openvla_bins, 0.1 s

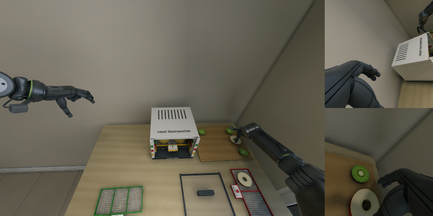R 503 192 774, 0 75 67, 62 -52 59, 81, tips 13 -8 104, 20 86 105, 5 88 105, -8 34 55, -18 33 50. L -312 -3 445, 15 63 76, -68 63 -38, 77, tips 13 6 104, 20 -84 105, 5 -84 105, -8 -33 55, -18 -33 50. Base. Camera 717, 0 -74 -67

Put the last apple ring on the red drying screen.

128 132 132 128 128 128 255 128 128 128 128 128 128 128 128 128 128 128 128 128 128 128 128 128 128 128 128 128 243 128 128 128 128 128 128 128 128 128 128 128 128 128 128 128 128 128 128
